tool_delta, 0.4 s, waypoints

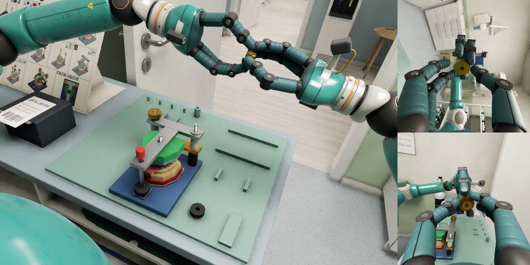R 111 178 466, -90 -14 42, 44 -18 88, 23, tips 0 -15 144, 12 18 147, -12 32 145. L 95 176 475, 91 18 -37, 9 -96 -25, 30, tips 0 21 147, 12 -33 146, -12 -20 147. Base. Camera 467, 5 60 80, 100 -8 0

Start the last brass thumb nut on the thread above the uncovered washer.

R500500500500500501485t500508497i499489496m500501500 L500500500500500500494t500500499i500506501m500504499 B499500500
